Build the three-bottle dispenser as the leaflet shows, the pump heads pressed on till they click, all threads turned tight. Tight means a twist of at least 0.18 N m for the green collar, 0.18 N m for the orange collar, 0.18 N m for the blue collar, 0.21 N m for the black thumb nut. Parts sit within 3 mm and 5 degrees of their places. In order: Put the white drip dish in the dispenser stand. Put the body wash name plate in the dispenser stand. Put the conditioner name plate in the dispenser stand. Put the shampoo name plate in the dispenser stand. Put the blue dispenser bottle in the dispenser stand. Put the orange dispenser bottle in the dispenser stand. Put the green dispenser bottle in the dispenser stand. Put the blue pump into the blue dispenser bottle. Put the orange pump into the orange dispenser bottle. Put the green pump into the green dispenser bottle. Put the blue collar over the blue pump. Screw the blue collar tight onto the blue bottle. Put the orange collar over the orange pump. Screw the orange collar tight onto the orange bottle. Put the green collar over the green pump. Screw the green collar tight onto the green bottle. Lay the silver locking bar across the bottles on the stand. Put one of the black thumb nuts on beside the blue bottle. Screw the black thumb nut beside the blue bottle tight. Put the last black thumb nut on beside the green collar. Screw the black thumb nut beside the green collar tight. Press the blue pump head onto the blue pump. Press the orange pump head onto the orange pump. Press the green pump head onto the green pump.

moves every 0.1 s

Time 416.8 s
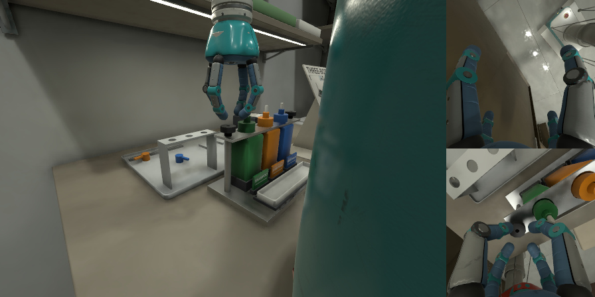C522 R504513328500600499590499456032t500477623i523500623m500523623r477500623e572454353 L392487174500600500549500587126t500573623i573500623m500427623r427500623e422452111 E440520

R500498500500445500500
R501499500500445500500
R501499500500445500500
R501499499500446500500
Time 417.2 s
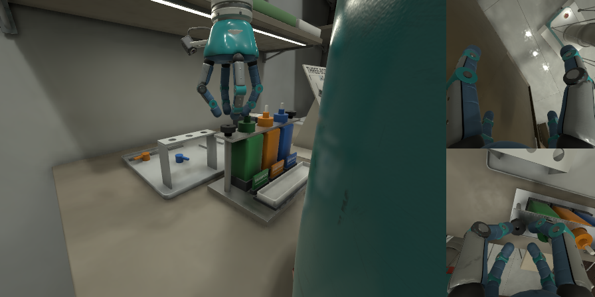C522 R504513328501600500594500535032t500477623i523500623m500523623r477500623e572454353 L392486174500600500549500587126t500573623i573500623m500427623r427500623e422452111 E440520

R501499499500445500500
R500499500499445500500
R501499500499445500500
R501499500500445500500
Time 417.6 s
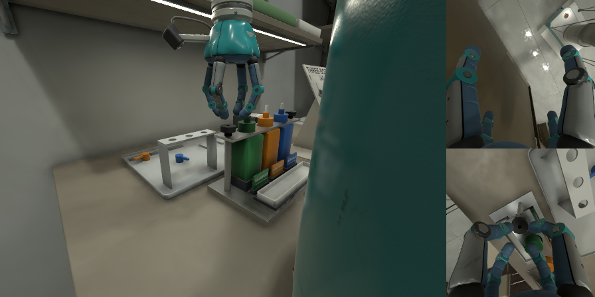C522 R504513328500600499538501593032t500477623i523500623m500523623r477500623e572454353 L392486174500600500549500587126t500573623i573500623m500427623r427500623e422452111 E440520

R501499500500445500500
R500499500500445500500
R500499500500445500500
R500499500500444500500
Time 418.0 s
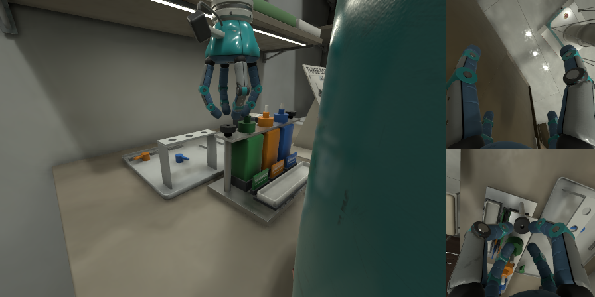C522 R504513328500600500458500591032t500477623i523500623m500523623r477500623e572454353 L392486174500600500549500587126t500573623i573500623m500427623r427500623e422452111 E440520

R501499500499445500500
R501499500499445500500
R499502498500445500500
R497506497500445500500e494504504
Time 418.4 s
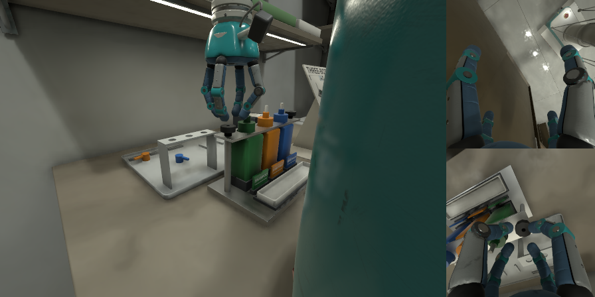C522 R504514328500600499405500531032t500477623i523500623m500523623r477500623e572455354 L392486174500600500549500587126t500573623i573500623m500427623r427500623e422452111 E440520

R498512497500444500500e493504503
R499514498500448500500e495505503
R500510499500468500500
R500503500500489500500
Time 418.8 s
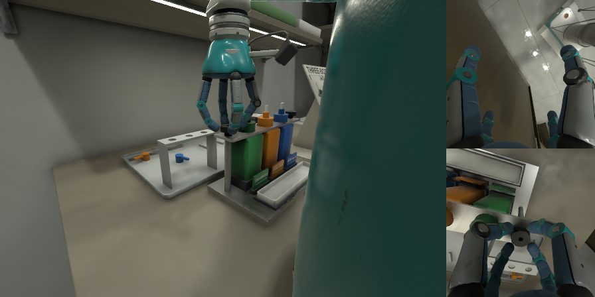C522 R503519327500600499404500472032t500477623i523500623m500523623r477500623e570457355 L392486174500600500549500587126t500573623i573500623m500427623r427500623e422452111 E440520

hold
hold
R501499499500501500500t500503500i496500500m500497500r504500500
R501499499500503500500i495500500m500496500
R501499500500504500500t500504500i495500500r505500500
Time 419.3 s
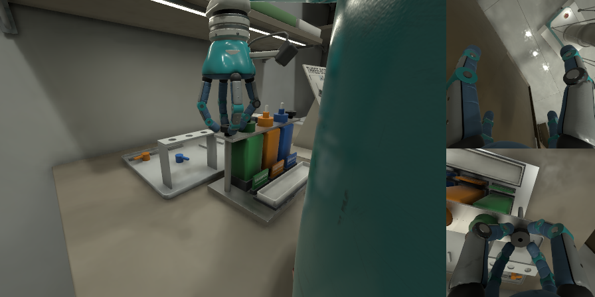C522 R503519327500600499404500474029t500479623i521500623m500521623r479500623e570457355 L392486174500600500549500587126t500573623i573500623m500427623r427500623e422452111 E440520

R500498500500508500500t500504501i495500500m500496500r505500500
R500498500500526500500i495500500m500498500r499500500
R501499500500545500500t500501500i499500499m500499500r501500499
R501499499501553500500t500505496i491500495m500492496r510500495
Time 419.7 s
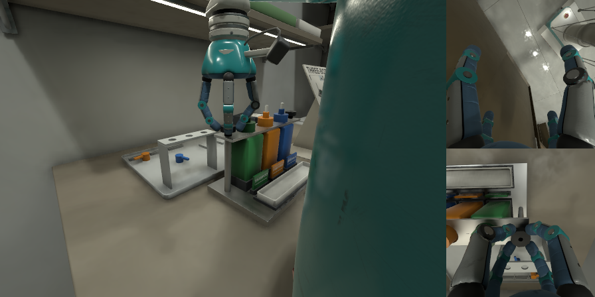C522 R503519327500600499401500511024t500482624i518500624m500519623r480500623e570457355 L392486174500600500549500587126t500573623i573500623m500427623r427500623e422452111 E440520

R500499499501556500500t500510494i484500491m500484492r517500492
R500499500500555500500i484500492m500483492r517500492
R501498500500555501500
R501498500501555501500m500485493
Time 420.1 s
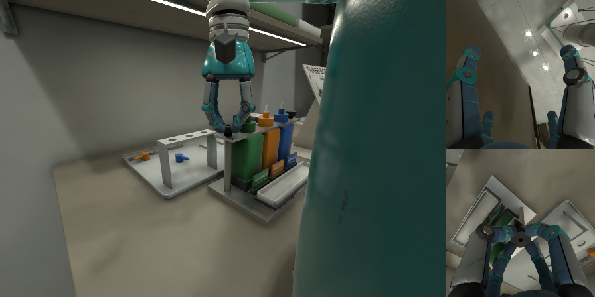C522 R503519327500600499440501580021t500483622i517500622m500518622r483500622e570457355 L392486174500600500549500587126t500573623i573500623m500427623r427500623e422452111 E440520

R501498499501556500500r515500493
R501498499500556500500t500510495i482500491m500483491r517500491
R501498500500556500500t500511494i480500489m500481489r519500490
R501498499500556500500t500513493i479500488m500479488r521500488e500496499
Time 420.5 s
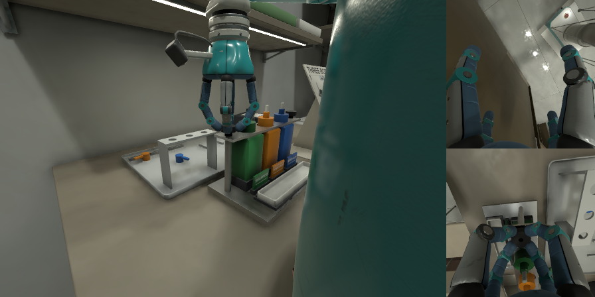C522 R503519327500600499519500598021t500483622i517500622m500518622r483500622e570457355 L392486174500600500549500587126t500573623i573500623m500427623r427500623e422452111 E440520

R501498499500555500500
R501498499500555500500
R501498499501555500500
R501498499501556500500
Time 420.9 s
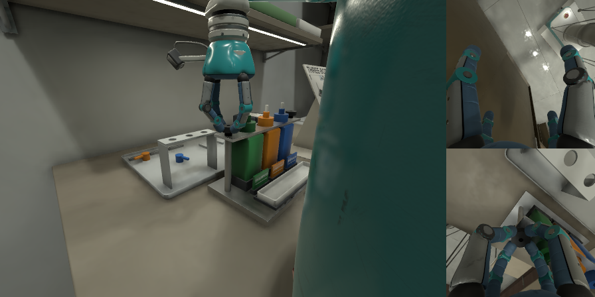C522 R503519327501600499585500552021t500484622i517500622m500518622r483500622e569456355 L392486174500600500549500587126t500573623i573500623m500427623r427500623e422452111 E440520

R501498499500556500500
R501498499500556500500
R501498499500555500500
R501498499501556500500
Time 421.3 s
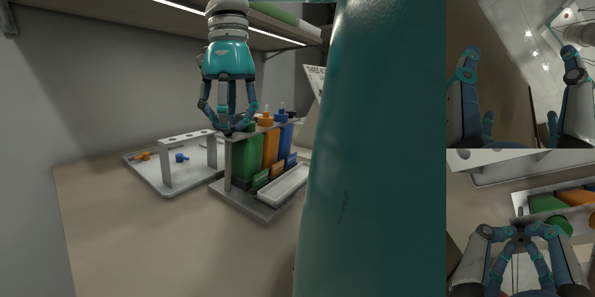C522 R503519327501600499596499473021t500484622i517500622m500518622r483500622e569456355 L392486174500600500549500587126t500573623i573500623m500427623r427500623e422452111 E440520

R501498499501556500500
R501498499500556500500
R501498499500556501500
R501498499501556500500
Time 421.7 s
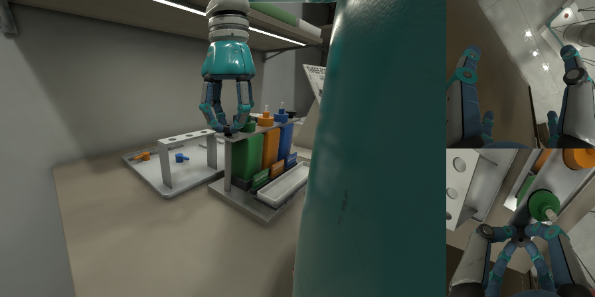C522 R503519327500600499545499411021t500484622i517500622m500518622r483500622e570456355 L392486174500600500549500587126t500573623i573500623m500427623r427500623e422452111 E440520

R501498499500554500500
R500498499500542500500
R501499499500491500500
hold
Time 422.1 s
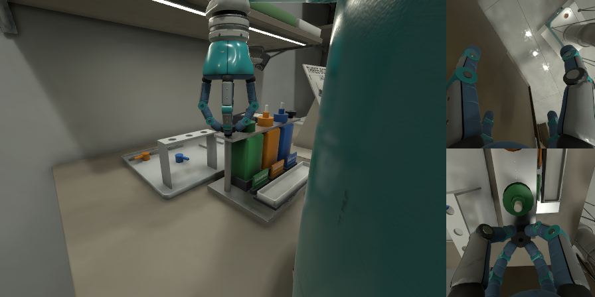C522 R503519327500600499506499400021t500484622i517500622m500518622r483500622e570457355 L392486174500600500549500587126t500573623i573500623m500427623r427500623e422452111 E440520

hold
hold
hold
R500498499500509500500
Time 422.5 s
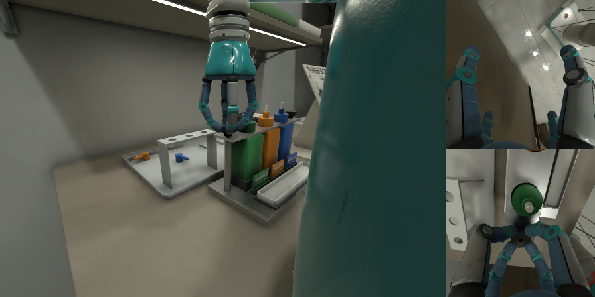C522 R503519327500600499513499401020t500484622i517500622m500517622r483500622e570456355 L392486174500600500549500587126t500573623i573500623m500427623r427500623e422452111 E440520

R500498499500516500500
R501499499500512500500
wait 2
R500498499500501500500
Rm501479489r521500489
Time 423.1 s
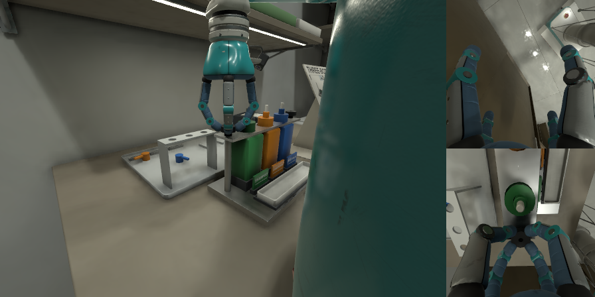C522 R503519327500600499500499400021t500483622i517500622m500518622r483500622e570457355 L392486174500600500549500587126t500573623i573500623m500427623r427500623e422452111 E440520

Rm501479488
Rt500510495i484500492m501484492r516500492
Rt500503499i494500498m500494498r506500498
Rt500499500i501500500m500501500r499500500
R501499500t500498500i502500500m500502500r498500500
Rt500497500i503500500m500503500r497500500
Rt500496500i504500500m500504500r496500500
Rt500490500i510500500m500510500r489500500
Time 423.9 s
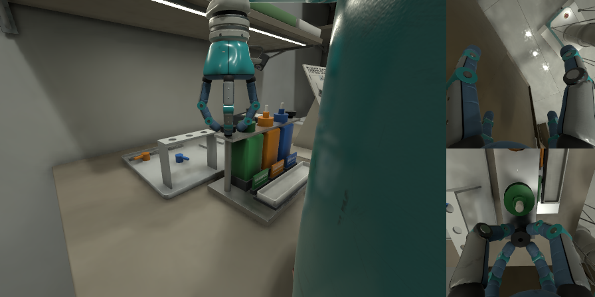C522 R503519327500600499499499400028t500479622i520500623m500521623r479500623e570457355 L392486174500600500549500587126t500573623i573500623m500427623r427500623e422452111 E440520

Rr491500500
Ri507500500
Rt500497500i504500500
hold
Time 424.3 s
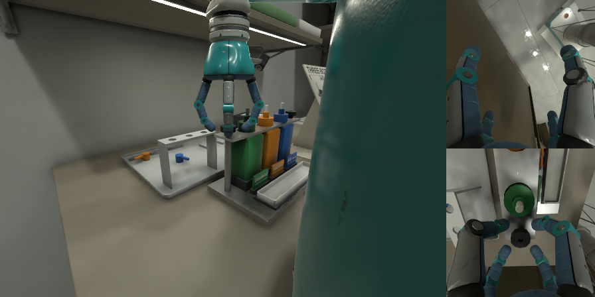C522 R503519327500600499499499400046t500470622i530500623m500530623r470500623e570457355 L392486174500600500549500587126t500573623i573500623m500427623r427500623e422452111 E440520

hold
R500497499
R500489499
R498481501501500501500
R488479509505500505500
